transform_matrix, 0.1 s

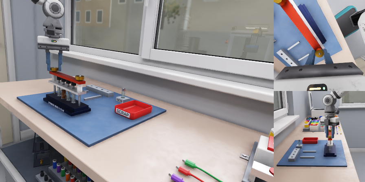R 451 -143 152, 0 0 -100, -87 48 0, 29. Base. Camera 69 -847 284, 78 57 -26, 61 -79 10
matrix: -0.485 -0.875 -0.002 0.451 -0.875 0.485 0.005 -0.143 -0.003 0.004 -1.000 0.152; gripper: 0.029
base: 0.000 0.000 0.000

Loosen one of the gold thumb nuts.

matrix: 0.011 -1.000 0.005 0.451 -1.000 -0.011 0.001 -0.143 -0.001 -0.005 -1.000 0.153; gripper: 0.000
